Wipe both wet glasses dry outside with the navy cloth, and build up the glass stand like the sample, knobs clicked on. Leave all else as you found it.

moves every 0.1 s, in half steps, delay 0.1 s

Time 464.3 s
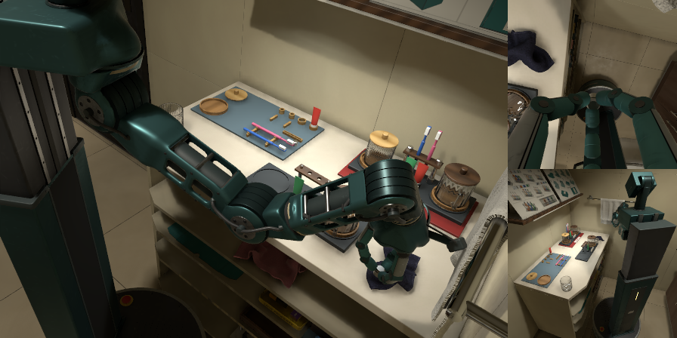C539 R570653370500600500417500444011t500488651i512507652m487507651e511637386

R502502504i464485471m535484471 B500500555
Ri464485471m535484471 B500500562
Ri464485471m535484471 B500500568
R500498502i464485471m535484471 B499500574
Ri464485471m535484471 B499500579
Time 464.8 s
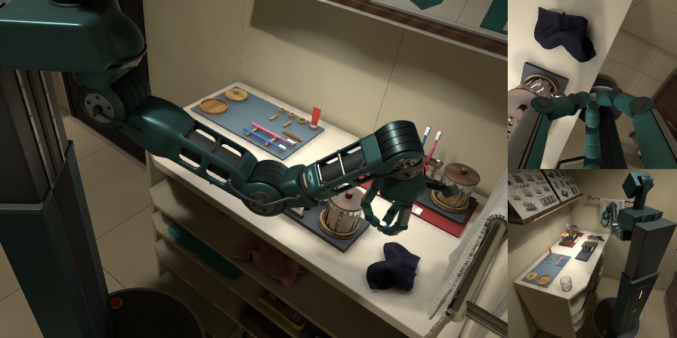C539 R578654404500600500431500428011t500488651i512507652m487507651e517638408

Ri464485471m535484471 B499500582
Ri464485471m535484471 B500500584
Rt500522487i464485471m535484471 B500500584
Ri464485471m535484471 B500500582
Ri464485471m535484471 B499500579
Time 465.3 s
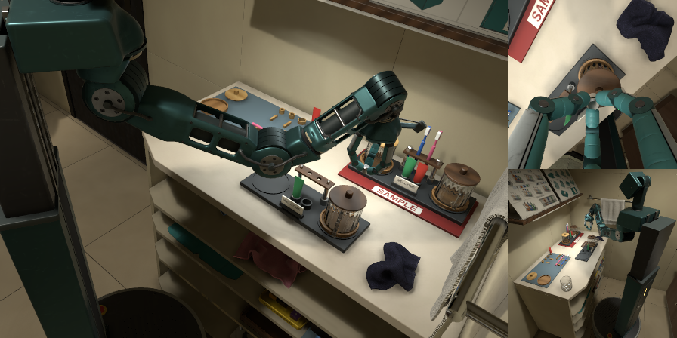C539 R577653452500600500456500410011t500488651i512507652m487507651e517638437

Ri464485470m535484470 B499500574
Ri464485470m535484470 B499500569
Ri464485471m535484471 B500500562
Ri464485470m534484472 B500500555
R501500498i464485470m535484472 B499500545
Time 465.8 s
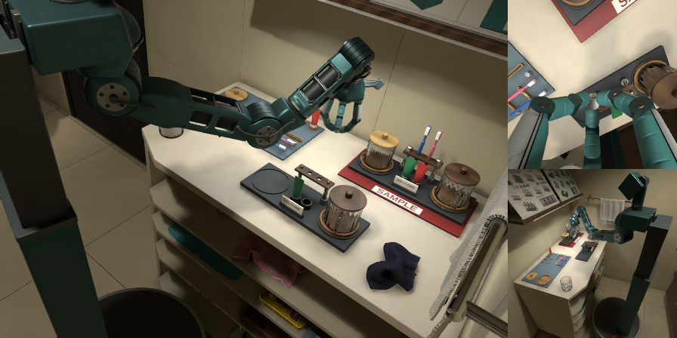C539 R564653491500600500479500402011t500488651i512507651m487507651e511638460

Ri464485471m535484472 B499500535
Ri464485471m535484472 B499500524
R500500497i464485471m535484472 B500500514
R503500497i464485470m535484472
Ri464485470m535484472
